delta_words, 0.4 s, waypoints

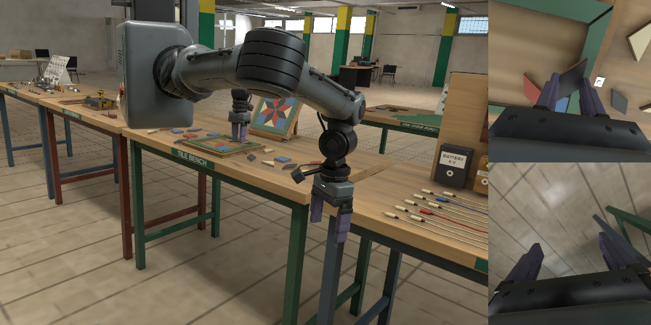R 217 405 810, 0 100 0, -36 0 93, 94. L -6 405 1650, 0 100 -1, 73 0 -69, 36. Base. Camera 460, 1 30 95, 100 -5 0

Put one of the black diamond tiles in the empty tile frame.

R right 0 tipaway 0 L left 19 down 7 away 69 cw 1 close 36 B500500500
